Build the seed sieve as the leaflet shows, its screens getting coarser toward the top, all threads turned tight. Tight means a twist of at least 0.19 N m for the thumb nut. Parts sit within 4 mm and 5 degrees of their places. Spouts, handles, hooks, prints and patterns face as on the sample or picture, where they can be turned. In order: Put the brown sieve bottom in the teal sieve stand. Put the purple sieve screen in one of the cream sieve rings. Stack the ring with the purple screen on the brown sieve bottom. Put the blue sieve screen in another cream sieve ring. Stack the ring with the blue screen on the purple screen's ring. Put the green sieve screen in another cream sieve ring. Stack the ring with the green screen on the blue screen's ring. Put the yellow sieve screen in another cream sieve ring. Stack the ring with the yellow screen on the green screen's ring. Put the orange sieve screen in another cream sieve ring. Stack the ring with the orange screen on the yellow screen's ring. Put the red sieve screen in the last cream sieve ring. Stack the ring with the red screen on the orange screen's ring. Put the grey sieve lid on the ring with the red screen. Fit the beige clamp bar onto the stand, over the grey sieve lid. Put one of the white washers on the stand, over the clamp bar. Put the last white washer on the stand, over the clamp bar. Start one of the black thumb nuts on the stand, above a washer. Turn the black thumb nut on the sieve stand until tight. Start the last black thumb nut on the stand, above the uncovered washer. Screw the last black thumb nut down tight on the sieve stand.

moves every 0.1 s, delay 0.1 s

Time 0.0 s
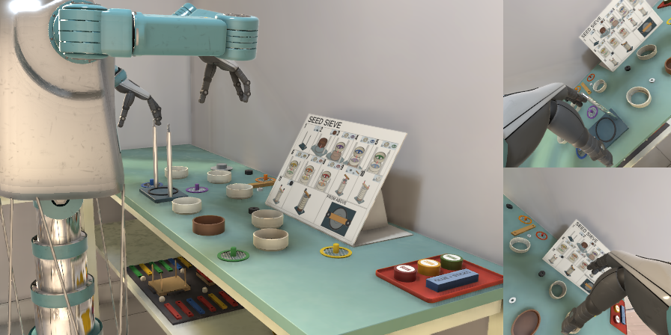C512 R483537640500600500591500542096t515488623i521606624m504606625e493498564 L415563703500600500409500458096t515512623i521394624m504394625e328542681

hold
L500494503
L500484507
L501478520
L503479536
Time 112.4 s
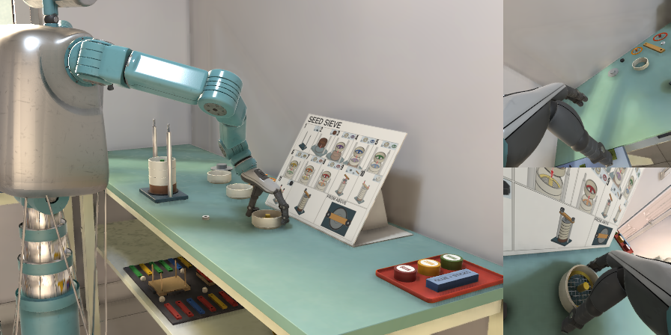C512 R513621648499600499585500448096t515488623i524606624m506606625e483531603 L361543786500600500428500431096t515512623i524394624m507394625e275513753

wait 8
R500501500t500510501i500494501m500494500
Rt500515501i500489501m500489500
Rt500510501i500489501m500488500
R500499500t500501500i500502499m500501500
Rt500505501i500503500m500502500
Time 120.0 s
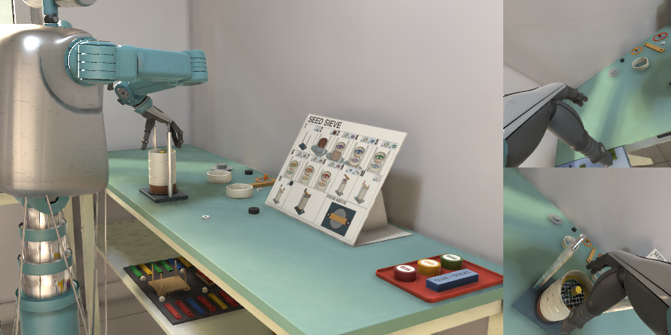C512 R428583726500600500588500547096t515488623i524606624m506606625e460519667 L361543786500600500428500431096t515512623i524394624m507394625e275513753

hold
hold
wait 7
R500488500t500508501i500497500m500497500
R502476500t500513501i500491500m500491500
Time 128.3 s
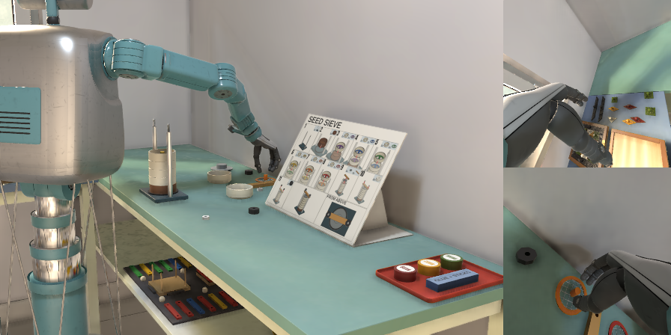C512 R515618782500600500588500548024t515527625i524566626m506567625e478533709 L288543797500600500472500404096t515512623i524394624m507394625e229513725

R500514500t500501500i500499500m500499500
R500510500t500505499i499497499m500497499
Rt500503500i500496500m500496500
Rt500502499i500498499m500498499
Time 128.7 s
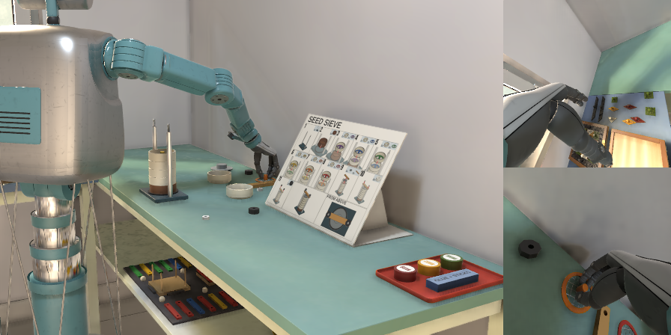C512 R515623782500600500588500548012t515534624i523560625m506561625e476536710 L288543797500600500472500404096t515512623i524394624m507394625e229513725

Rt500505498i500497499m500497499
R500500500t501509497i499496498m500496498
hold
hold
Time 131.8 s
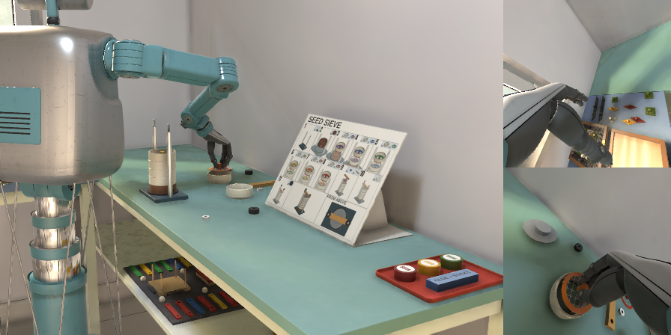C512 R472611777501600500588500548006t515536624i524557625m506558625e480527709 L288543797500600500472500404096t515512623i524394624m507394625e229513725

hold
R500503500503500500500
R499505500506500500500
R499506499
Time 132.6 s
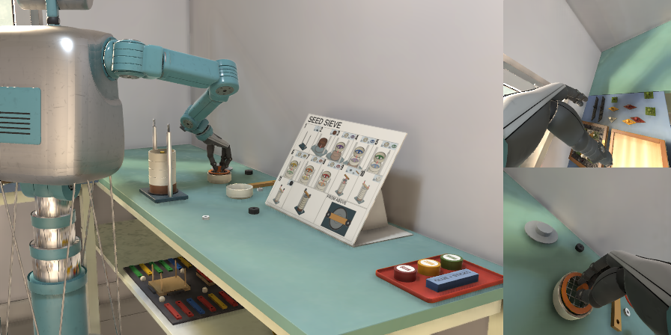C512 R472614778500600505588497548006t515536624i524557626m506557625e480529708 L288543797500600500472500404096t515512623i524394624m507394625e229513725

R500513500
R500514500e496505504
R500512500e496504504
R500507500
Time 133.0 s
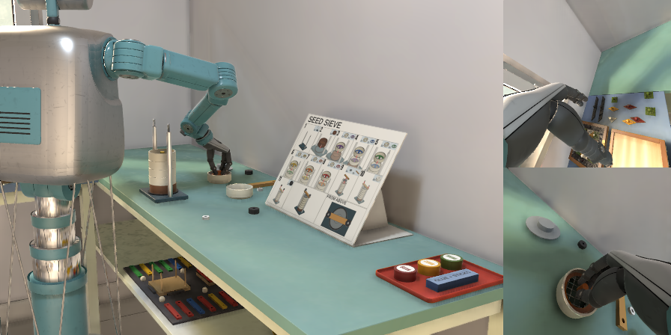C512 R472619778500600505588497548006t515536624i524557626m506557625e478531710 L288543797500600500472500404096t515512623i524394624m507394625e229513725

hold
hold
hold
Rt500505499i499497499m500498499
R500499500t500501500i500499500m500499500
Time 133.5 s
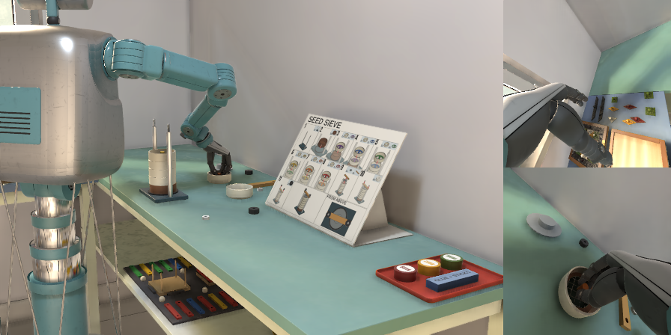C512 R472620778500600505588497548007t515536624i524557626m506557625e478532710 L288543797500600500472500404096t515512623i524394624m507394625e229513725

Rt500499500i500501500m500501500
R500498500t500499500i500502500m500502500
R500494500499500500500t500498500i500502500m500502500
R500489500498500500500t500498500i500503500m500503500
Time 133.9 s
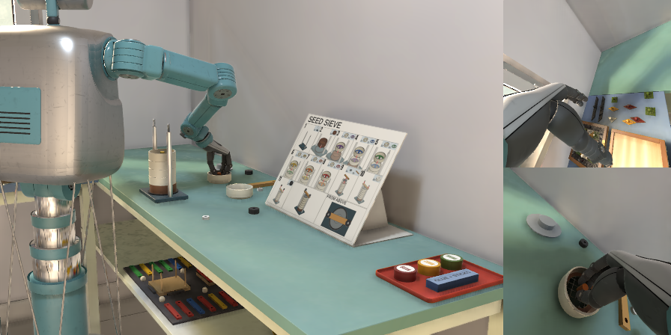C512 R472620778500600505588497548010t515534624i524558626m506559625e478532710 L288543797500600500472500404096t515512623i524394624m507394625e229513725

R500485501497500500500t500493500i500508500m500507500
R500484501497500500500t500488500i500513500m500512500
R500489500497500500500t500487500i500514500m500514500
hold
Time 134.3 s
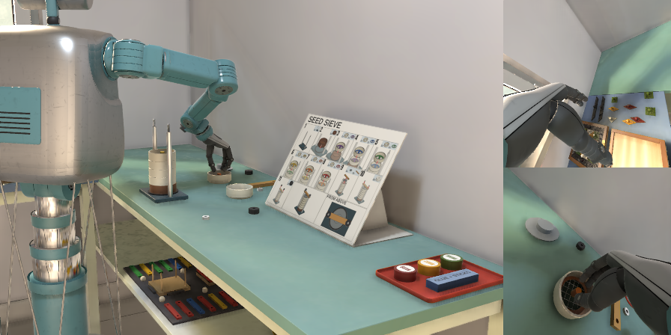C512 R472613778500600500588499548032t515523624i524570626m506570625e479528709 L288543797500600500472500404096t515512623i524394624m507394625e229513725

hold
hold
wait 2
R500499500t500496500i500504500m500503500
R500499501501500501500t500491500i500509500m500509500
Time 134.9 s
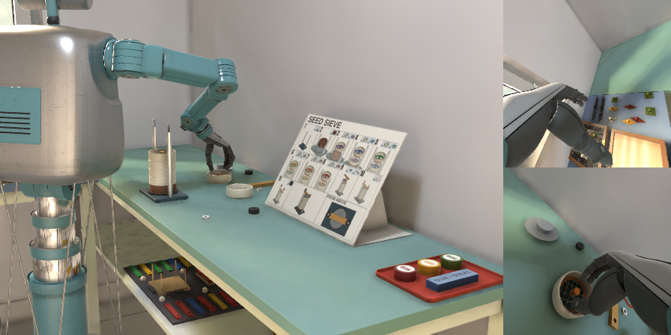C512 R472613778500600500588500548042t515519624i524575626m506576625e479528710 L288543797500600500472500404096t515512623i524394624m507394625e229513725

Rt500486500i500514500m500514500
R500502500t500482500i500517500m500517500
R500504499t500481500i500517500m500518500
R499506499t501482499i500517499m500518500
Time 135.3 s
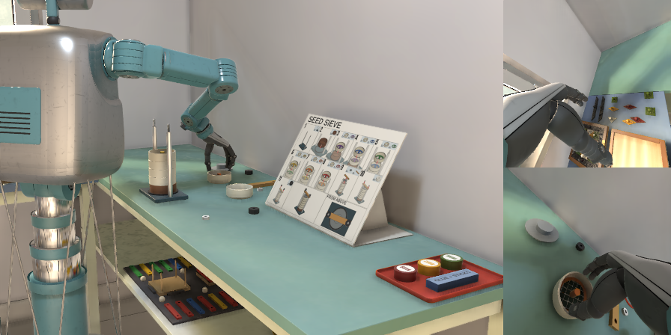C512 R472614778499600501588500548074t515503625i524592626m506591625e479528709 L288543797500600500472500404096t515512623i524394624m507394625e229513725

R499511499
R500516500
R500516500e494506506
R500511500t500499500i500501500
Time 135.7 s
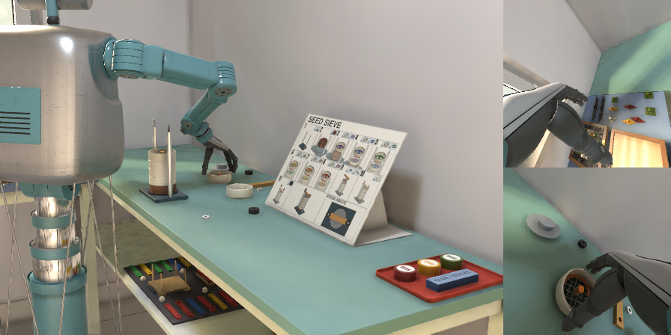C512 R472619777499600501588500548096t516489623i524605624m506606625e478531710 L288543797500600500472500404096t515512623i524394624m507394625e229513725

R499505500
hold
hold
hold
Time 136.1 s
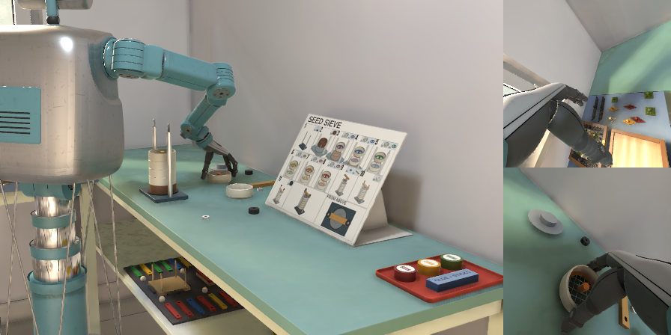C512 R471621777500600501588500548096t515488623i524606624m506606625e477531711 L288543797500600500472500404096t515512623i524394624m507394625e229513725

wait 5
R501501500t500505501i500497501m500497500
Rt500510501i500491501m500491500
Rt500513501i500489501m500488500
R499499500t500510501i500488500m500488500
Rt500503502i500501500m500501500
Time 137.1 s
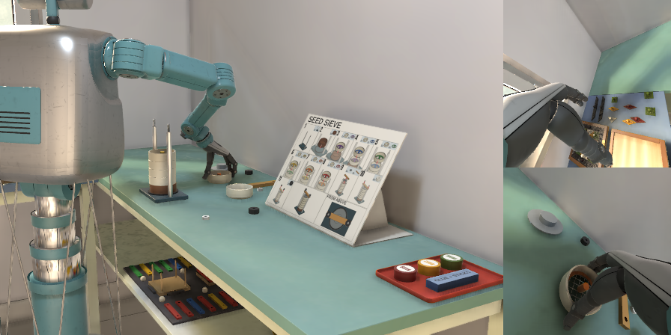C512 R472621777499600501588500548090t515493623i524598625m506599625e477531711 L288543797500600500472500404096t515512623i524394624m507394625e229513725

Rt500507503i499500502m500500501
R500498501t500506501i499500501m500501500
R500495500t500508501i499493501m500495500
R500489500t500508501i500491501m500494500
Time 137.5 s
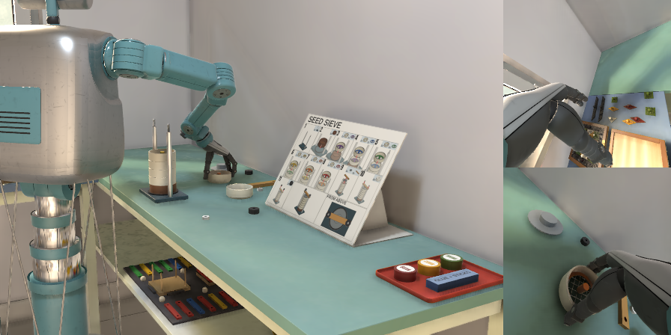C512 R471620778500600501588500548087t515497626i524600626m506599626e477531711 L288543797500600500472500404096t515512623i524394624m507394625e229513725

R500483500t500509501m500494500
R497476499t500510501i500494501
R494472497t500511501m500495500
R483470494
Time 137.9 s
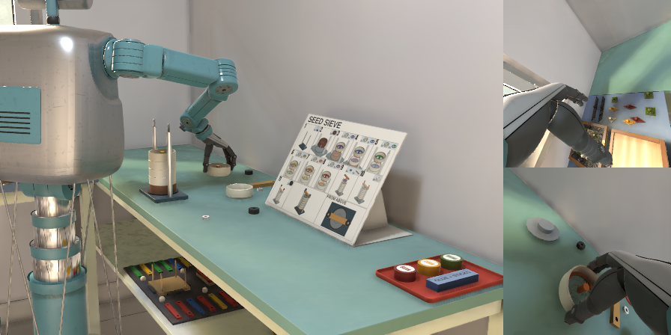C512 R470611777500600501588500548083t515498625i524597626m506597625e480527709 L288543797500600500472500404096t515512623i524394624m507394625e229513725

R472472490e502486502
R469473490
R473475493
R482489497
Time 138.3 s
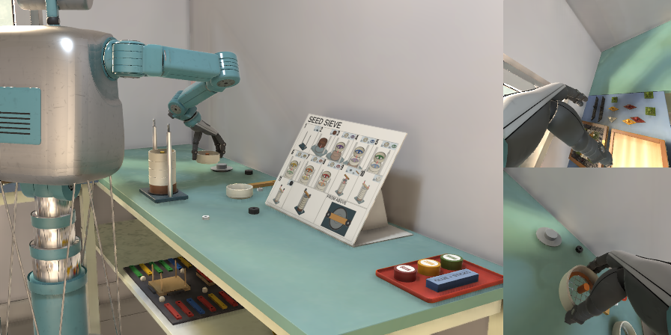C512 R459599773500600501588500548083t515499625i524597626m506597625e480522709 L288543797500600500472500404096t515512623i524394624m507394625e229513725

R490504498
R495508499
hold
hold
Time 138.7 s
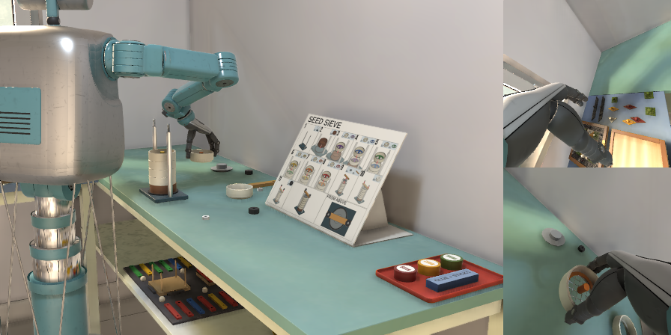C512 R456600773500600501588500548083t515499625i524597626m506597625e479523711 L288543797500600500472500404096t515512623i524394624m507394625e229513725

hold
B498498500
B490490500
B479480500
B469470500
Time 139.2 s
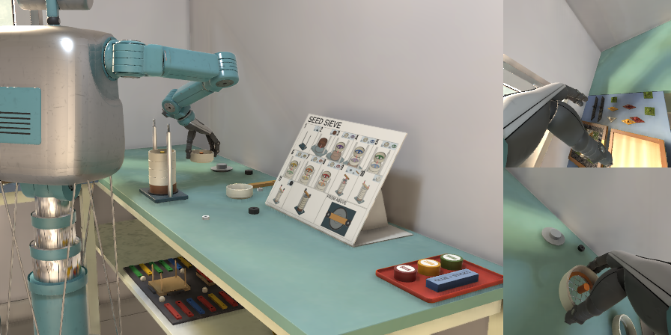C512 R457601770500600500588500548083t515499625i524597626m506597625e482523706 L289543795500600500472500404096t515512623i524394624m507394625e232513720

B463464500
B460461500
B462463500
B468469500
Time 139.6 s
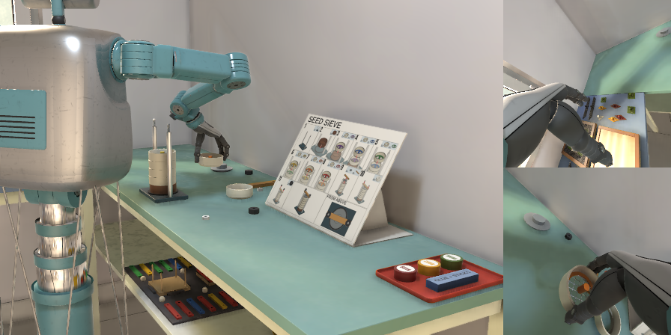C512 R467601752500600501588500548083t515499625i524597626m506597625e490523690 L299543776500600500472500404096t515512623i524394624m507394625e240513705

B477478500
B489488500
hold
hold
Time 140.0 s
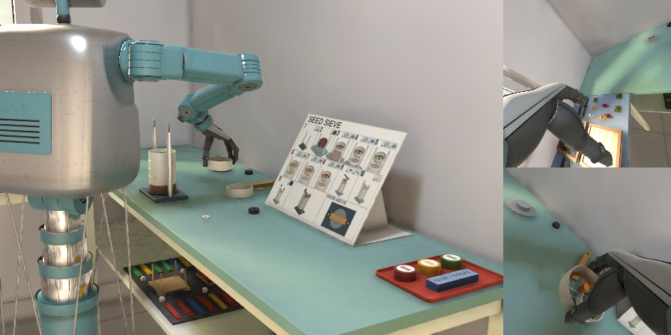C512 R474600738499600501588500548083t515499625i524597626m506597625e497523677 L306542763500600500472500404096t515512623i524394624m507394625e247513691

hold
hold
hold
hold
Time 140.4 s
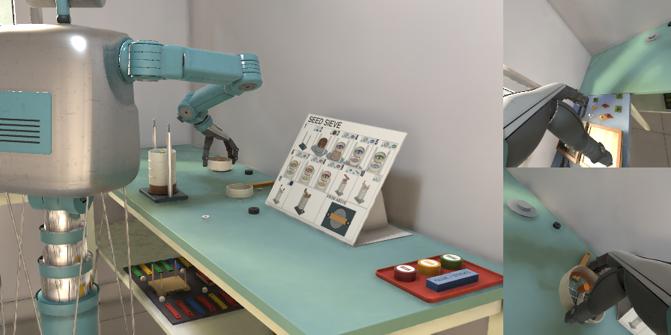C512 R474600740500600501588500548083t515499625i524597626m506597625e497523678 L305543764500600500472500404096t515512623i524394624m507394625e247513692

R500500501
hold
Rt500509501i500494501m500494501
hold
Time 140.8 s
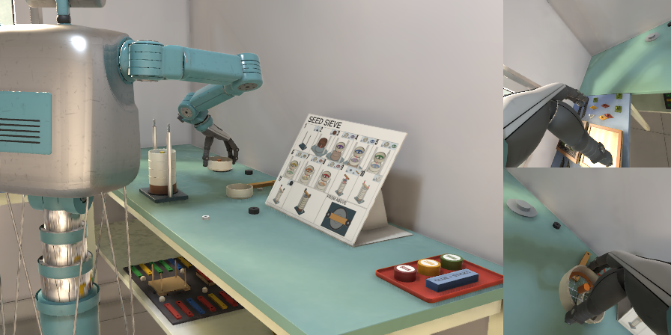C512 R474600740500600501588500548083t515499625i524597626m506597626e497523678 L306543764500600500472500404096t515512623i524394624m507394625e247513692

hold
hold
hold
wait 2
R497491499
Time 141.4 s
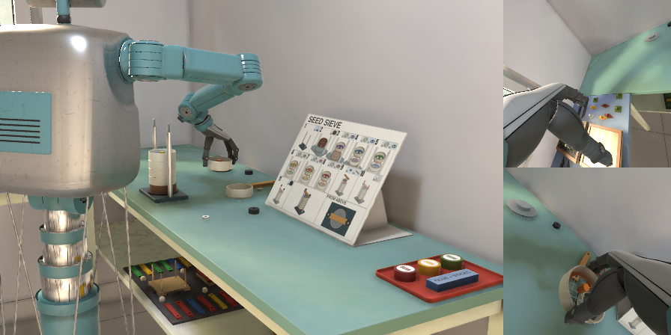C512 R474601740500600501588500548083t515498625i524596626m506596626e497523678 L306543764500600500472500404096t515512623i524394624m507394625e247513692

R492482497
R482474494
R473471491
R466470489
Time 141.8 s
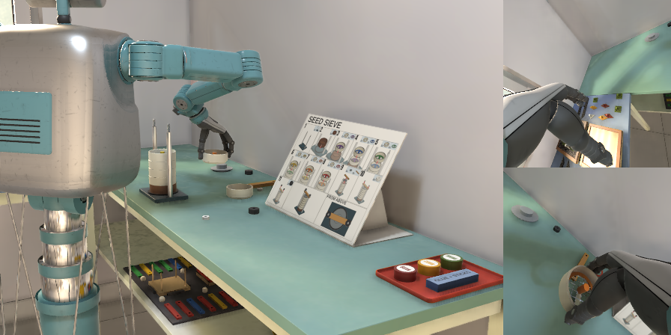C512 R469593738500600501588500548083t515498625i524596626m506596626e497521678 L306543764500600500472500404096t515512623i524394624m507394625e247513692

R462470488e489487516
R460471488e485487520
R459472489e481486523
R457474489e476479526
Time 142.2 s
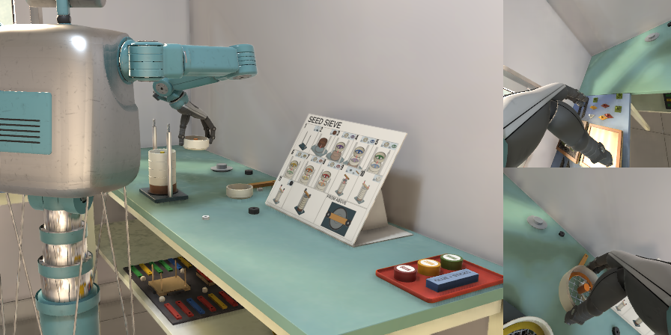C512 R451579732500600501588500548083t515498625i524596626m506596626e491514686 L306543764500600500472500404096t515512623i524394624m507394625e247513692

R456477489e469468528
R458485488e466467526
R460494488e463474524
R470507491e468485519
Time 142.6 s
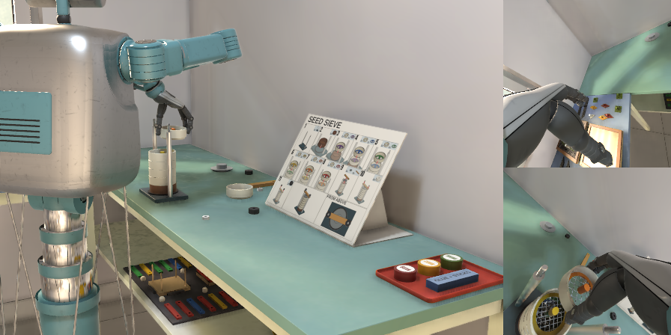C512 R433572727500600501588500548083t515498625i524596626m506596626e477502697 L305543764500600500472500404096t515512623i524394624m507394625e247513692

R481517494e480501513
R491519497e488509508
R497517498
R499509500
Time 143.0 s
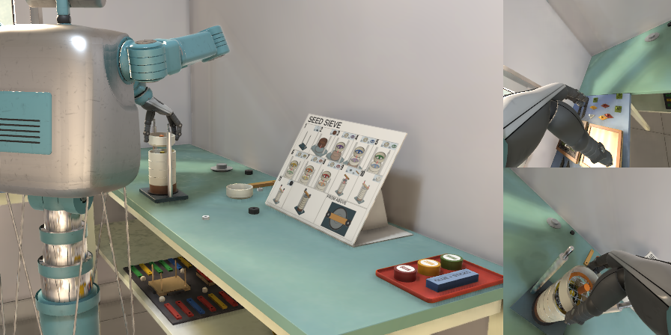C512 R428578726500600501588500548083t515498625i524596626m506596626e471503701 L306543764500600500472500404096t515512623i524394624m507394625e247513692

hold
hold
Rt501510501m499495500
hold
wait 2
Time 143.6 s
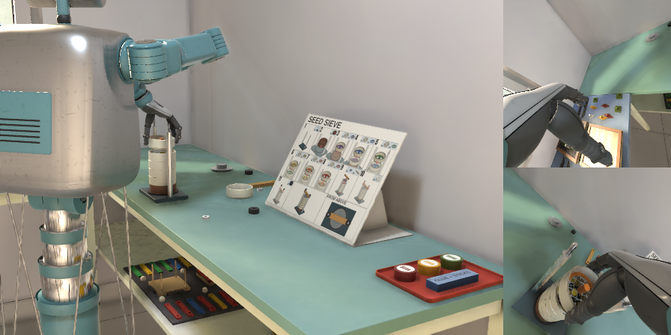C512 R428580726500600501588500548083t516498625i524596626m506596626e471504701 L306543764500600500472500404096t515512623i524394624m507394625e247513692

hold
hold
R501503501498500497500
R501506502497500494500
R500506501498500495500
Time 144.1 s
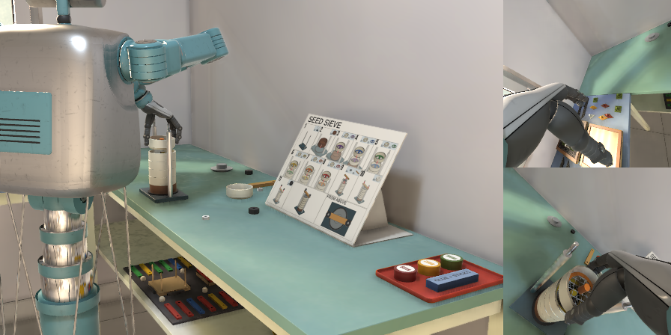C512 R428581726502600499588498548083t516498625i524596626m506596626e470505702 L306543764500600500472500404096t515512623i524394624m507394625e247513692

R499505500
R500505500
R500505500
R500505500
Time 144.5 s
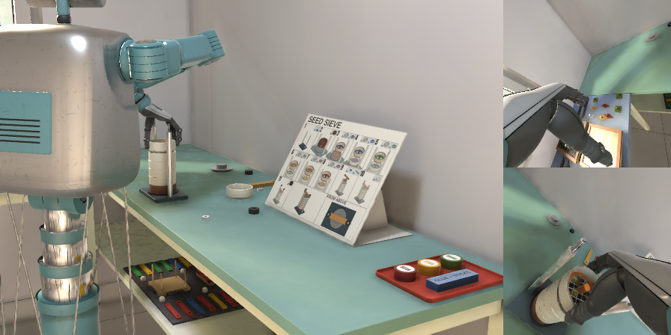C512 R428583726505600498588496548083t516498625i524596626m506596626e468507703 L306543764500600500472500404096t515512623i524394624m507394625e247513692

R500505500
R500504500
hold
R500500500
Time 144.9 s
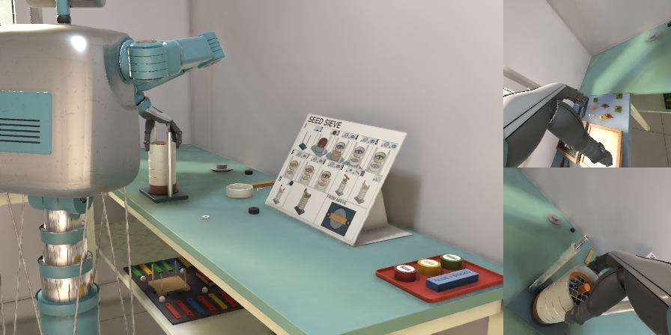C512 R428585726505600498588496548083t516498625i524596626m506596626e468508704 L306543764500600500472500404096t515512623i524394624m507394625e247513692

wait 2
Rt500506501i500496501m500497500
R500499500t500501500i500499500m500499500
Rt500499500i500501500m500501500
Rt500499500i500502500m500502500
R500499500t500499500i500503500m500503500
